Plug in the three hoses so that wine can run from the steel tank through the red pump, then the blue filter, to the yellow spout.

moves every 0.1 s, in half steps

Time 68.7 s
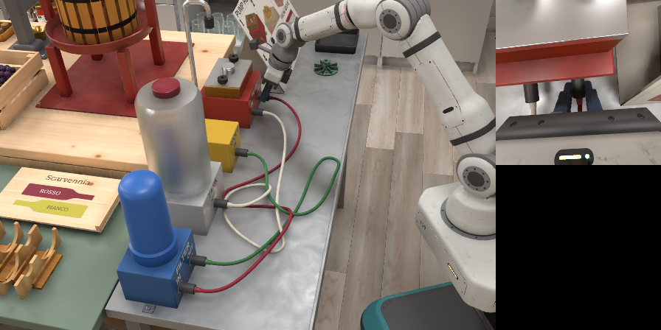C540 R499746614465593510526500597021e577650548

R504500498
hold
hold
R500498500
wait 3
R502498499500500500515
hold
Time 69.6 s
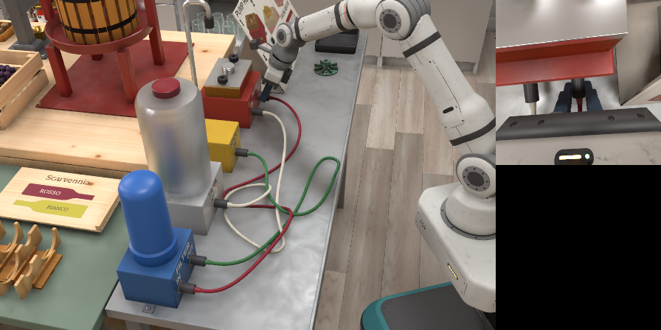C540 R499746614465593510526500597021e577650548

hold
hold
R500500500
hold
hold
R510480497
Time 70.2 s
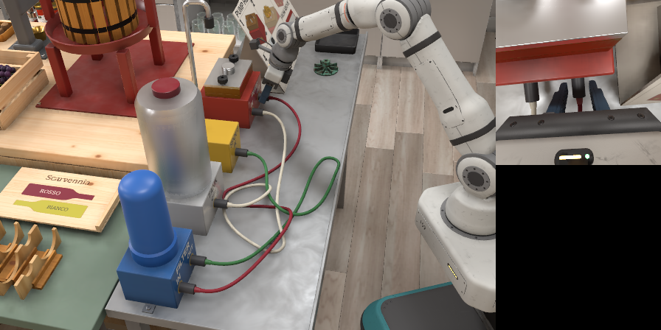C540 R499746614465593510526500597036e577650548

R520456494
R536424490
R547406486500500500540
R560398484500500500540
R568402482499500498540
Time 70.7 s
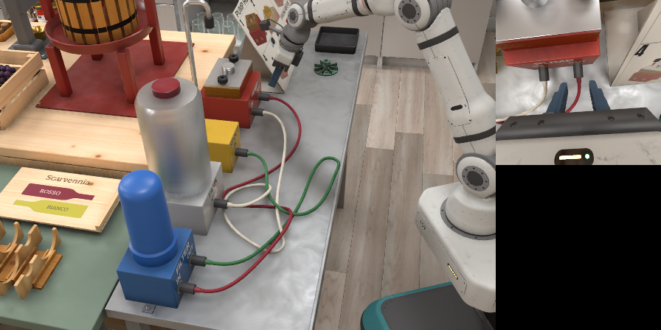C540 R508728611465593510526499597040e587641541

R571410481499500498540
R576420480
R565436482
R548454488
R526476493
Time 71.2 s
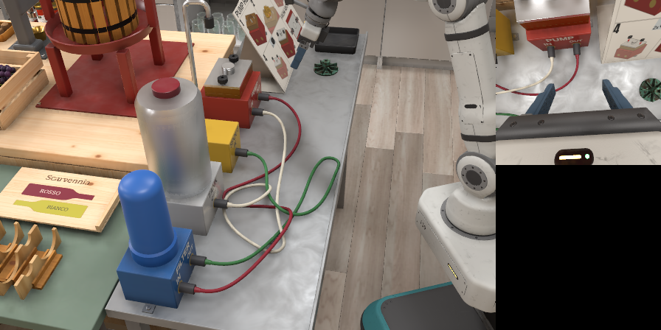C540 R524710607465593510526499597080e600632531

hold
hold
R498500501
hold
hold
